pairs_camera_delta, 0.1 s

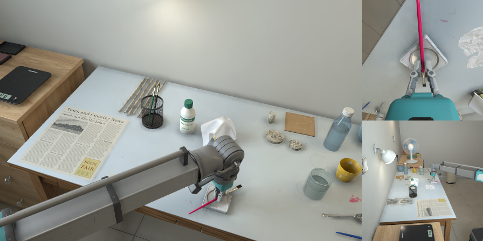R 111 225 970, -3 74 68, -53 -59 61, 6. Camera 843, 3 -74 -68

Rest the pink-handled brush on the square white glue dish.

position x=+0 y=+0 z=+0 grip=+24
